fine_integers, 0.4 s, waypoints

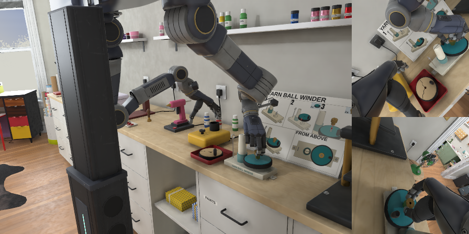R 475 -160 89, 0 0 -100, -68 -73 0, 19, tips 15 30 124, 23 62 125, 6 65 124, -10 43 56, -22 42 51. L 436 76 184, -2 1 -100, -94 35 2, 96, tips 15 21 118, 21 -115 119, 4 -115 120, -13 -116 117, -28 -112 96. Base. Camera -426 -718 522, 64 73 -26, 74 -67 -6
47544,-16043,8869,29229,-11431,72,1870,1471,2989,12413,2309,6228,12488,645,6491,12440,-1044,4331,5570,-2199,4164,5066,43587,7558,18388,17829,-25740,-356,9600,1524,2132,11809,2112,-11465,11914,374,-11503,12034,-1298,-11552,11699,-2797,-11230,9617,0,0,0

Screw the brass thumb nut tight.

47412,-15937,8704,27782,-14753,1,345,1476,4542,11956,2257,5817,12388,605,5601,12037,-1019,4278,5582,-2158,4161,5066,43496,7530,18435,17832,-25744,-344,9600,1438,2140,11843,2116,-11460,11917,378,-11505,12029,-1294,-11563,11694,-2774,-11213,9668,8,5,5
